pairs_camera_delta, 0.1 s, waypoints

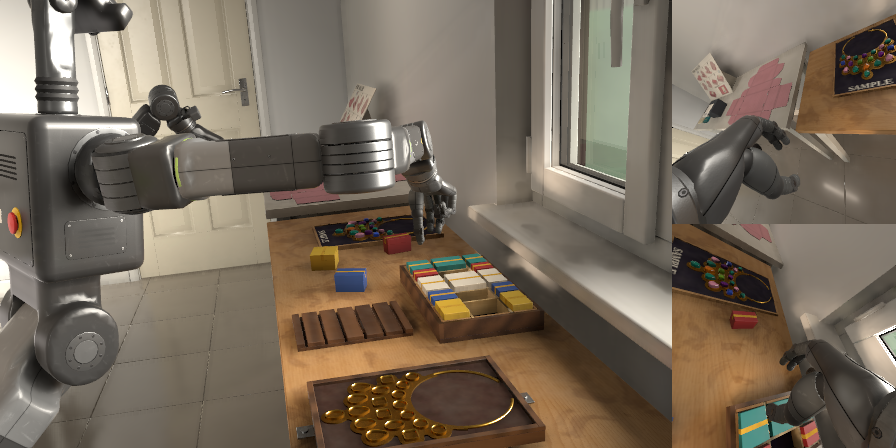R 182 15 1247, 8 96 27, 48 -27 83, 61, tips 15 9 124, 24 86 126, 6 85 126, -10 40 66, -21 39 59. L -311 -128 1608, 8 96 28, -72 25 -65, 47, tips 15 -16 125, 24 -78 125, 6 -78 126, -10 -40 66, -22 -39 59. Base. Camera 466, -8 -96 -28

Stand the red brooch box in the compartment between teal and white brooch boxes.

R: position x=-19 y=-16 z=+62 rotation rx=+1.8 ry=+16.3 rz=+4.4 grip=+1 thumb thumb_x=+0 thumb_y=-1 thumb_z=+0 index index_x=+0 index_y=+0 index_z=+0 middle middle_x=-1 middle_y=+1 middle_z=+0 ring ring_x=+0 ring_y=+0 ring_z=+0 little little_x=+0 little_y=+0 little_z=+0 | L: position x=+0 y=+0 z=-1 rotation rx=-0.1 ry=+0.0 rz=-0.1 grip=+1 thumb thumb_x=+0 thumb_y=+0 thumb_z=+0 index index_x=+0 index_y=+0 index_z=+0 ring ring_x=+0 ring_y=+0 ring_z=+0 little little_x=+0 little_y=+0 little_z=-1 | base forward=+0 left=+0 turn_left=+0.0
